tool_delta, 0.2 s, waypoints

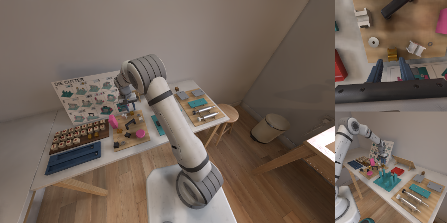R -265 595 552, 0 100 -1, -94 0 -34, 35. Base. Camera 657, 0 75 66, 100 0 0

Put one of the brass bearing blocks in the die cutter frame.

R502500503500500500500 B500500500
